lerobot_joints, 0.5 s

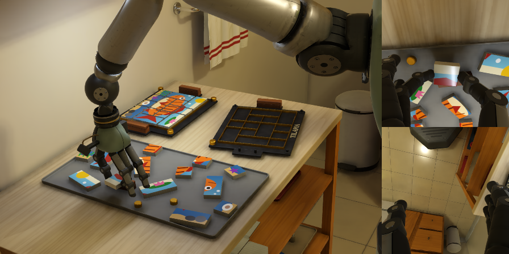R joints 129 0 -110 107 -59 32 109, 404 72 1057, 0 0 -100, 0 100 0, 126, tips 0 -75 145, 23 74 147, 0 74 147, -23 74 147. L joints 33 130 -96 100 -32 25 -45, 45 716 907, -1 -2 -100, 44 90 -2, 36, tips 0 29 144, 23 -78 145, 0 -25 146, -23 -78 145. Torso joints 737. Base. Camera -1057 203 1632, 86 25 -45, 25 -97 -6
{"right_j1.pos": 129.1, "right_j2.pos": -0.2, "right_j3.pos": -109.6, "right_j4.pos": 107.0, "right_j5.pos": -59.2, "right_j6.pos": 31.8, "right_j7.pos": 109.1, "right_grip.pos": 100, "right_thumb_x.pos": 0.0, "right_thumb_y.pos": -75.3, "right_thumb_z.pos": 145.1, "right_index_x.pos": 23.0, "right_index_y.pos": 73.6, "right_index_z.pos": 146.7, "right_middle_x.pos": 0.0, "right_middle_y.pos": 73.6, "right_middle_z.pos": 146.7, "right_ring_x.pos": -23.0, "right_ring_y.pos": 73.6, "right_ring_z.pos": 146.7, "left_j1.pos": 32.7, "left_j2.pos": 130.1, "left_j3.pos": -96.0, "left_j4.pos": 99.9, "left_j5.pos": -31.8, "left_j6.pos": 25.5, "left_j7.pos": -44.5, "left_grip.pos": 29, "left_thumb_x.pos": 0.0, "left_thumb_y.pos": 29.0, "left_thumb_z.pos": 144.4, "left_index_x.pos": 23.0, "left_index_y.pos": -77.9, "left_index_z.pos": 144.6, "left_middle_x.pos": 0.0, "left_middle_y.pos": -24.8, "left_middle_z.pos": 146.2, "left_ring_x.pos": -23.0, "left_ring_y.pos": -78.1, "left_ring_z.pos": 145.0, "t1.pos": 736.5, "forward.pos": 0.0, "left.pos": 0.0, "turn_left.pos": 0.0}

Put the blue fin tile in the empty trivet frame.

{"right_j1.pos": 129.1, "right_j2.pos": -0.2, "right_j3.pos": -109.6, "right_j4.pos": 107.0, "right_j5.pos": -59.2, "right_j6.pos": 31.7, "right_j7.pos": 109.1, "right_grip.pos": 100, "right_thumb_x.pos": 0.0, "right_thumb_y.pos": -75.3, "right_thumb_z.pos": 145.1, "right_index_x.pos": 23.0, "right_index_y.pos": 73.6, "right_index_z.pos": 146.8, "right_middle_x.pos": 0.0, "right_middle_y.pos": 73.6, "right_middle_z.pos": 146.8, "right_ring_x.pos": -23.0, "right_ring_y.pos": 73.6, "right_ring_z.pos": 146.8, "left_j1.pos": 26.7, "left_j2.pos": 127.7, "left_j3.pos": -78.8, "left_j4.pos": 110.2, "left_j5.pos": -38.3, "left_j6.pos": 18.7, "left_j7.pos": -47.6, "left_grip.pos": 17, "left_thumb_x.pos": 0.0, "left_thumb_y.pos": 20.2, "left_thumb_z.pos": 142.4, "left_index_x.pos": 23.0, "left_index_y.pos": -77.6, "left_index_z.pos": 144.7, "left_middle_x.pos": 0.0, "left_middle_y.pos": -12.8, "left_middle_z.pos": 142.2, "left_ring_x.pos": -23.0, "left_ring_y.pos": -78.0, "left_ring_z.pos": 144.9, "t1.pos": 736.7, "forward.pos": 0.1, "left.pos": -0.1, "turn_left.pos": 0.0}
